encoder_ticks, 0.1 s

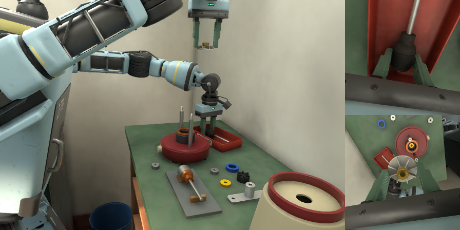R joints 133 -3 -89 44 -68 110 -34, 517 -3 385, 0 0 -100, -100 8 0, 51. L joints 101 16 -101 50 -85 79 -39, 622 169 27, 0 -1 -100, -96 -30 0, 37. Torso joints 491. Base. Camera 221 -726 399, 25 92 -30, 97 -25 3
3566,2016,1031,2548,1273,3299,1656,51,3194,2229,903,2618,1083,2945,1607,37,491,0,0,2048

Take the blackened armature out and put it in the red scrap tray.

3566,2017,1032,2549,1273,3299,1657,42,3195,2232,903,2622,1083,2945,1608,27,491,0,0,2048
